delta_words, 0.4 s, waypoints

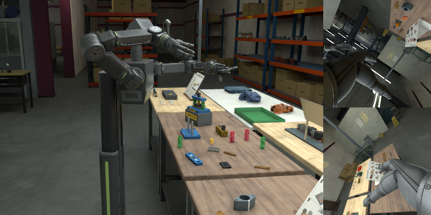R 133 72 1410, 97 24 0, -7 30 -95, 81, tips 13 -10 103, 18 89 104, 3 90 105, -11 90 102, -24 88 86. L 375 193 1687, 78 -21 -59, 57 -15 81, 81, tips 13 10 103, 18 -89 104, 3 -90 105, -11 -90 102, -24 -88 86. Base. Camera 714, 0 23 97, 100 0 0

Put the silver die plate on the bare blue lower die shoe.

R right 0 L right 57 down 211 away 74 tipaway 6 ccw 23 tipleft 51m500500500 B500500500
